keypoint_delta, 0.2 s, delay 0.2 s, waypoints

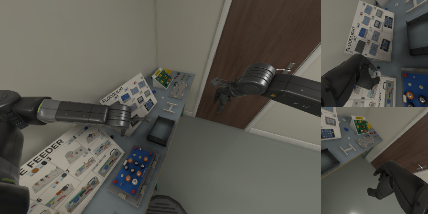R 276 347 393, 0 100 0, 12 0 99, 27, tips 15 17 124, 15 76 126, 7 43 74, -10 41 66, -21 39 60. L -189 448 312, -24 96 -12, 26 -5 -96, 8, tips 15 -31 124, 15 -62 125, 7 -45 62, -10 -43 56, -22 -42 51. Base. Head 4 42. Camera 649, 0 67 74, 100 0 0

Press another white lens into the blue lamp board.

R501499499498500498499500507t500500500m500500500r500500500l500500500 L525551473514499494508499474t500491498i502510496m500500500r500500500l501501500 B500500500
